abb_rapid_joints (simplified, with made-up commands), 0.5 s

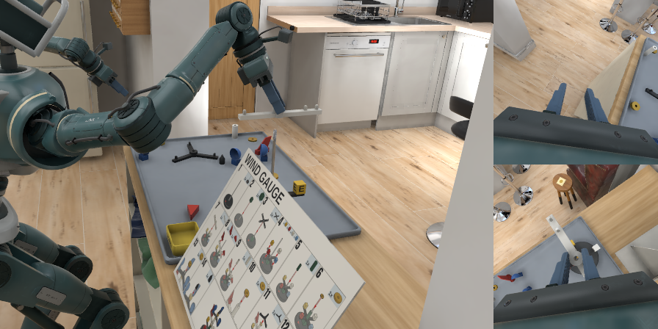R joints 145 71 -110 85 -101 105 47, 446 -539 1127, 38 -34 -86, -67 -74 0, 23. L joints 137 69 -122 138 -110 70 72, 433 250 967, 68 0 -74, 0 -100 0, 36. Torso joints 267. Base. Camera -266 -1294 1450, 58 70 -41, 78 -62 4
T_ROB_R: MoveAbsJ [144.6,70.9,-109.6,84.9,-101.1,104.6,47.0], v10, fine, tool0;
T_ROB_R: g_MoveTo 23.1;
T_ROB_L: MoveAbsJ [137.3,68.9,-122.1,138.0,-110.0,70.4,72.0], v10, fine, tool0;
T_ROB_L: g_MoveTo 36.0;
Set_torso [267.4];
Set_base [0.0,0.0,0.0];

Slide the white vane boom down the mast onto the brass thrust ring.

T_ROB_R: MoveAbsJ [141.9,71.9,-110.2,81.8,-102.5,100.6,43.9], v80, fine, tool0;
T_ROB_R: g_MoveTo 0.4;
Set_base [0.1,0.0,0.0];
